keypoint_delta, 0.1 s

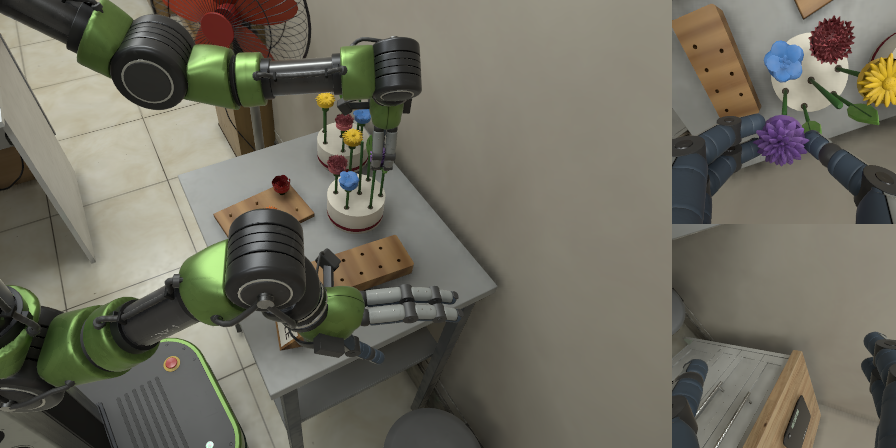R 101 540 272, 87 49 7, 49 -87 4, 126, tips 0 -75 146, 12 74 147, -12 74 147. L 98 616 680, 1 100 -2, 2 2 100, 31, tips 0 24 145, 12 -24 146, -12 -24 147. Base. Camera 1606, 2 77 64, 100 -2 0

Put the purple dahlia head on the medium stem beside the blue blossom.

R499500500501499500501499500i500500500m500500500 L493504501500501485501501515t500494498i500505499m500505499 B500500500
